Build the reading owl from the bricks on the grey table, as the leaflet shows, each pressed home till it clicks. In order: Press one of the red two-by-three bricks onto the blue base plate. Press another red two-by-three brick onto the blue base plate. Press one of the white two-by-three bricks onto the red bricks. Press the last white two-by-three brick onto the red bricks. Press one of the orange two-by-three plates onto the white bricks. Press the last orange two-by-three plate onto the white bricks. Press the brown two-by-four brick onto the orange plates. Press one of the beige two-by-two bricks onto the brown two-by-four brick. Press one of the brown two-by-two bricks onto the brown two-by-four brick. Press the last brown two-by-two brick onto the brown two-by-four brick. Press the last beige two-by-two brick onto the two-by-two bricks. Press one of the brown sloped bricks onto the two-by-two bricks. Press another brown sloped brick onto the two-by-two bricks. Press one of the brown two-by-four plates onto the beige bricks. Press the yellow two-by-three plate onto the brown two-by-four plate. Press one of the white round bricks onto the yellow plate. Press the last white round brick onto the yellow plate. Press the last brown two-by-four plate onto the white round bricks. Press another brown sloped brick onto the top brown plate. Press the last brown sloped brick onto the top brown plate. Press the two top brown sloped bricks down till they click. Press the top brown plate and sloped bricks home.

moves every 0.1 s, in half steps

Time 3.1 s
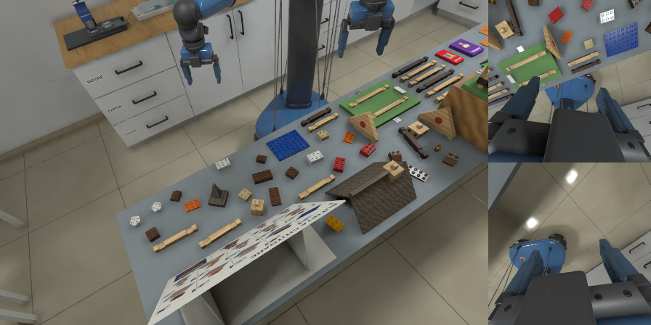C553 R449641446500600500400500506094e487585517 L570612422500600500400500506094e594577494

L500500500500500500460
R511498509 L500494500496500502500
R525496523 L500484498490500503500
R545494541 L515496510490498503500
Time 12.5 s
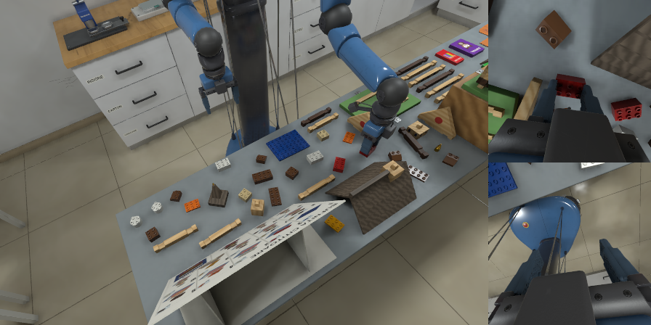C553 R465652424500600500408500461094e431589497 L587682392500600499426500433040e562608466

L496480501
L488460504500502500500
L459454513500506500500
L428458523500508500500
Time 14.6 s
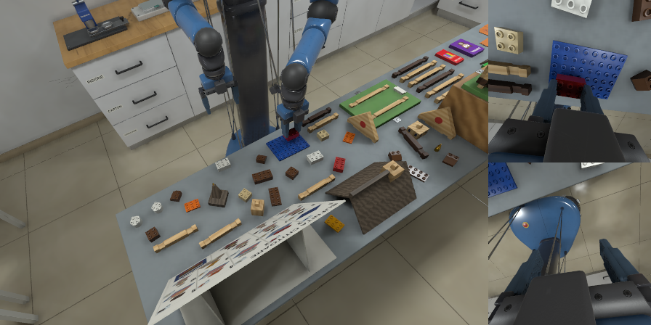C553 R465652424500600500408500461094e432589497 L523677411500600500411500454040e555610484

L500508500
L501512498
L501512498
L500510500498500499500
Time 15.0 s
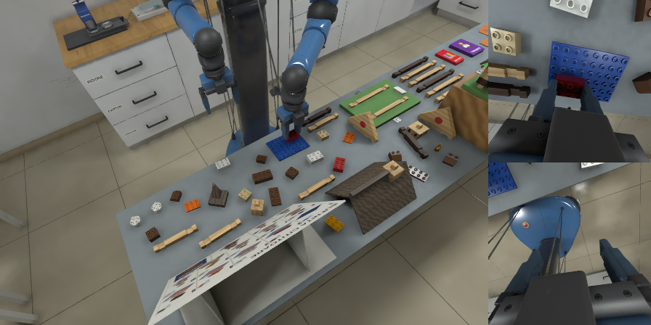C553 R465652424500600500408500461094e432589497 L523679411500600500411500454040e555610484

L500506500
L499508502
L500516500
L500524500
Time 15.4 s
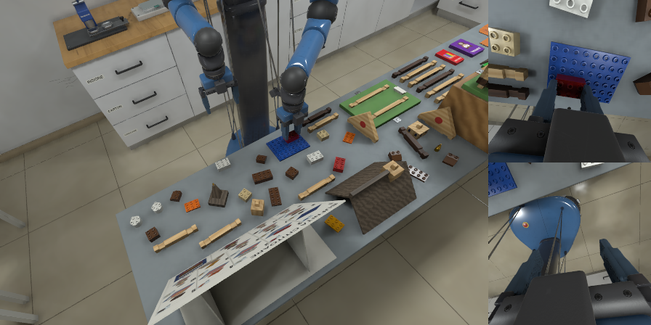C553 R465652424500600500408500461094e432589497 L523680411500600499411500454040e555610484

L500526500
L499528502
L499530502
L499528502
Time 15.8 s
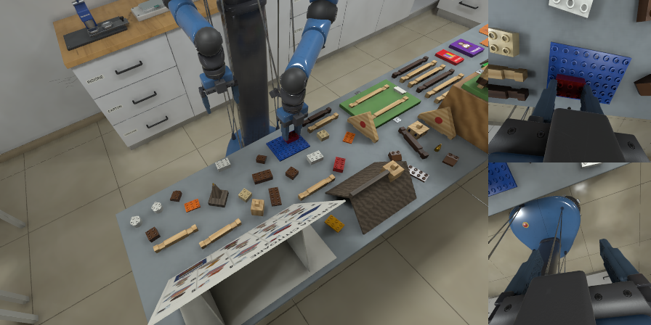C553 R465652425500600500408500461094e432589497 L523681411500600499411500454040e554610483

L499516502
L499504502
L499500502
hold
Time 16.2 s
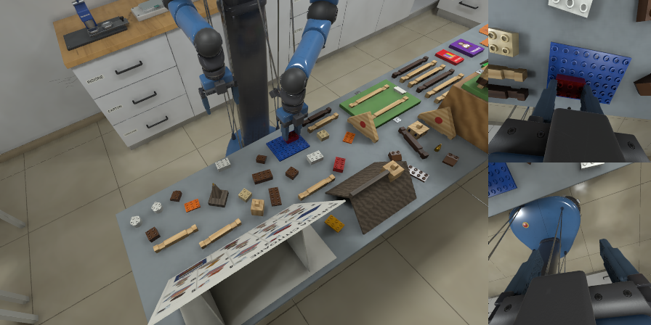C553 R465652424500600500408500461094e432589497 L523681411500600499411500454040e555611484

hold
L500500500500500500510
L500500500500500500509
hold
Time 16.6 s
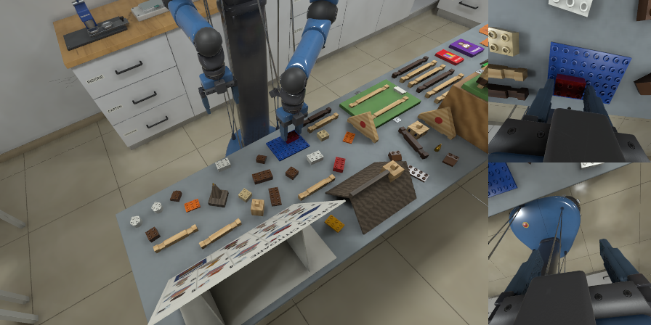C553 R465652424500600500408500461094e432589497 L523681411500600499411500454050e555610484

hold
R503500499500500500460 L502498501
R521504495500502500460 L504482506
R545510489500506500460 L512464515
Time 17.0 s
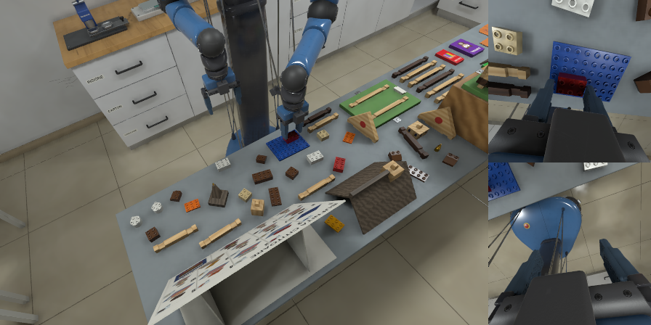C553 R468653423500600500407500463094e429590494 L524678412500600499411500454049e555610485

R568514482500510500500 L527458537502502501500
R586516480500514500460 L545460559
R599518479500518500468 L554462573500502500500
R606518479501522498500 L558464579500504500500
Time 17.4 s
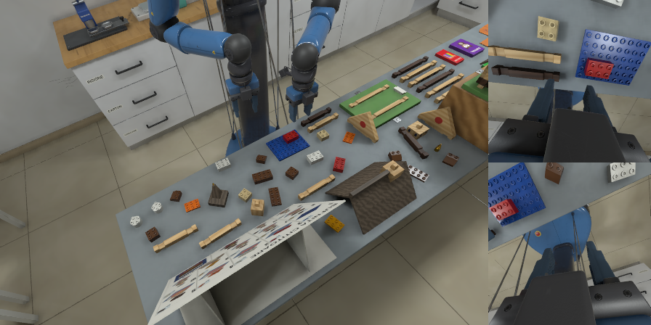C553 R487657419499600500403499474054e423600470 L534669425500600499410499456049e560609498

R604518476501524498500 L562466582501504498500
R602520471500524500500 L561466584501504498500
R600520466500524500500 L559466583502504501500
R597520461501526498500 L558468581502504501500
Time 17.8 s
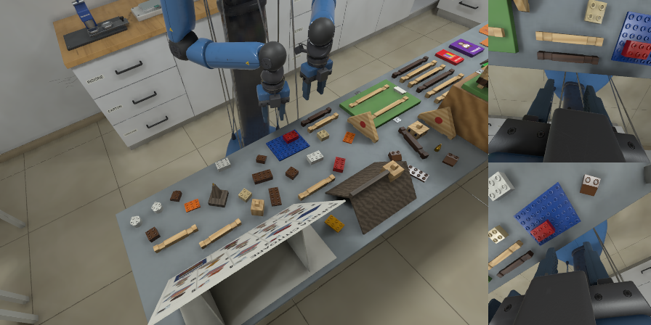C553 R510661412499600500400499493044e439608453 L547661443499600500409499459049e563604519

R594520453501528498500 L558468579501504498500
R593518451501526498500 L558468579501504498500
R590518446501526498500 L553472570
R587520442498526499500 L543478558500502500500
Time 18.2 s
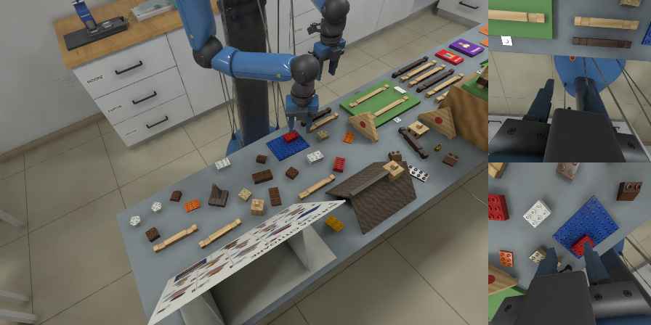C553 R531666401500600501401500514044e459610442 L559654460500600500408499461049e550594538

R585520437498524499500 L531484543
R582520434501522498500 L521488529
R580520433501520498500 L512494515
R579522435498518499500 L505498504
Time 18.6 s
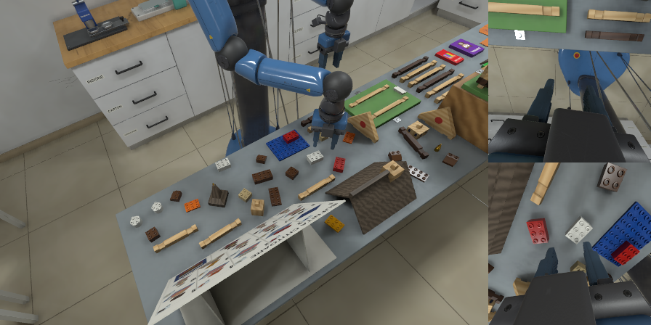C553 R549670386500600501405500530044e479606429 L563652465500600500408500461049e534589540

R570526443498514499500
R555528454498510499500
R531530473
R510530489
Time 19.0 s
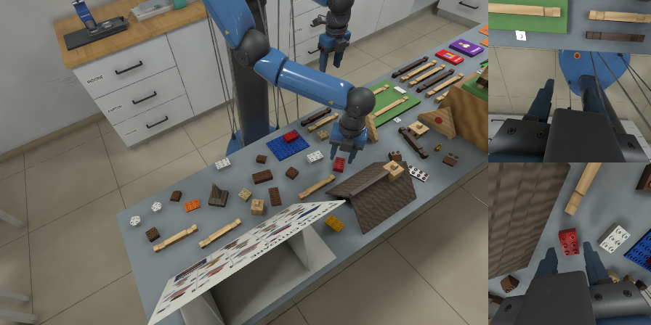C553 R559677378499600500407499536044e494599420 L563652465500600500408500461049e534589540

R501520498
hold
hold
hold
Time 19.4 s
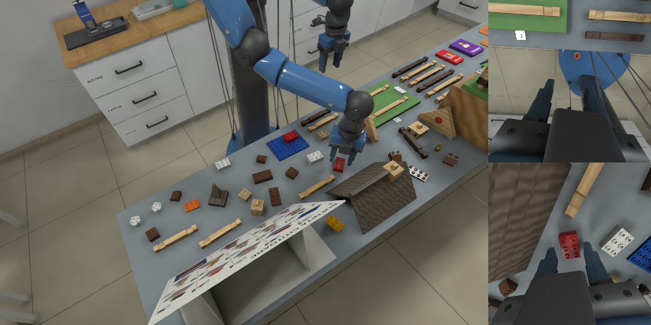C553 R559679378500600500407500536044e495598419 L563652465500600500408500461049e534589540

hold
hold
R500508500
R499518502503502499500
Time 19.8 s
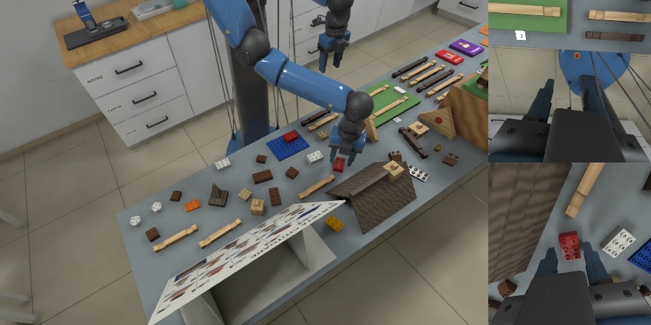C553 R559679378500600500407500536044e495598419 L563652465500600500408500461049e534589540

R499522502
R500524500500500500500
R500518500
R500510500
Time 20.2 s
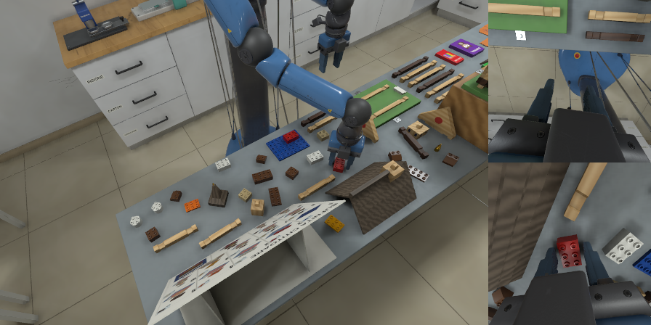C553 R559684378500600501407500536044e497597418 L563652465500600500408500461049e534589540

R500504500
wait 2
R500500500500500500460
R500500500500500500460
R500498500500500500460
hold
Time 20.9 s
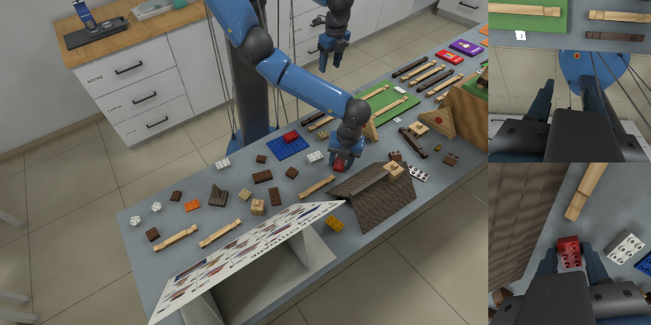C553 R559685378500600500407500536044e497596418 L563652465500600500408500461049e534589540

hold
R500500500500500500466
hold
hold
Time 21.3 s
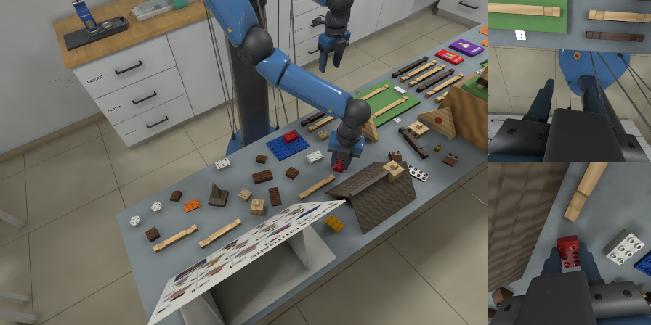C553 R559685378500600501407500536030e497596418 L563652465500600500408500461049e534589540

R497490501500502500500
R495472502
R479458511500508500500
R454452528500520500500
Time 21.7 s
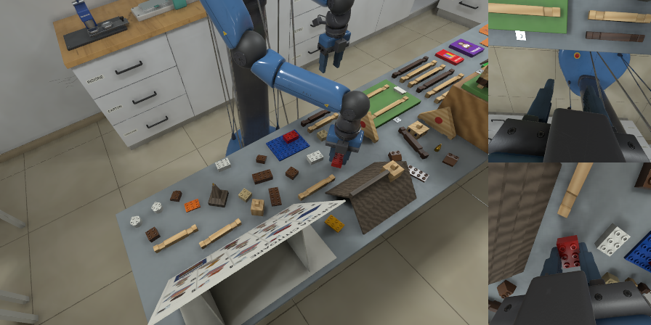C553 R556678380500600500409500541030e492600420 L563652465500600500408500461049e534589540

R435458538500528500500
R427472542500532500500
R425484541499534502500
R430492540501536503500
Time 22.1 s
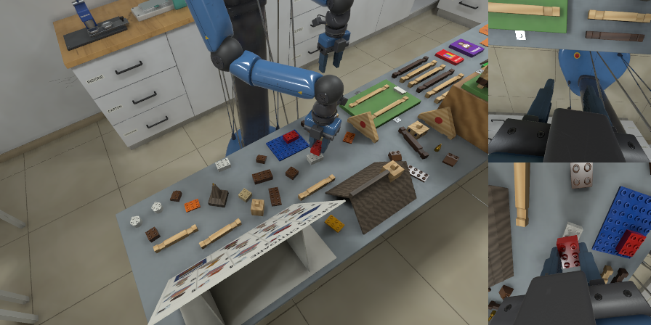C553 R540672389501600500422501562030e475607431 L563652465500600500408500461049e534589540

R432496539502536501500
R432498539500534500500
R427500542500534500500
R425502543501534503500
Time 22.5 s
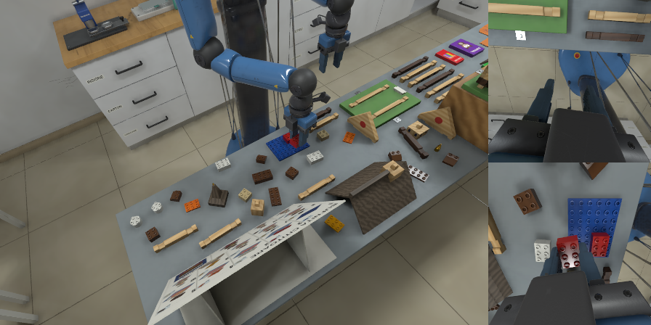C553 R525672398501600500441500581030e460610441 L563652465500600500408500461049e534589540

R427504542501530503500
R436508536500522500500
R452514527500514500500
R476520514
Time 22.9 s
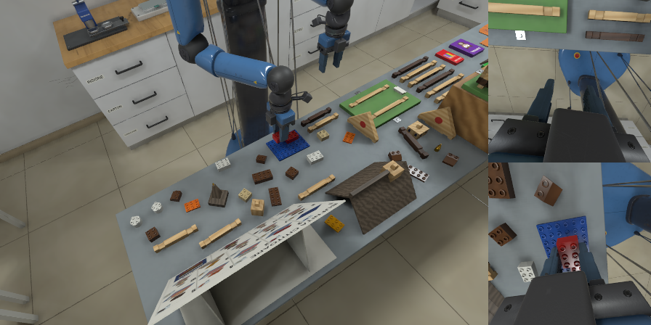C553 R512674405500600500454500589030e447610450 L563652465500600500408500461049e534589540

R492518505
R497510501
hold
hold
hold
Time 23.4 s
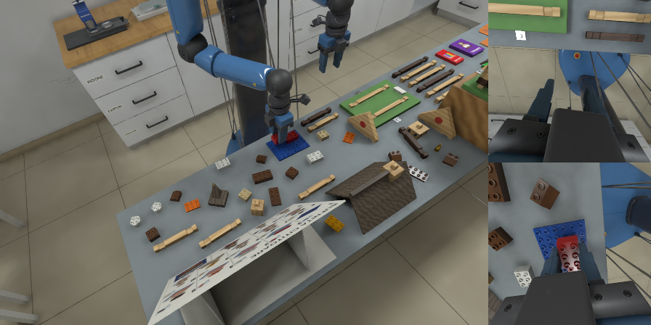C553 R512676405500600500454500589030e446610450 L563652465500600500408500461049e534589540

hold
hold
R502500501
hold
hold
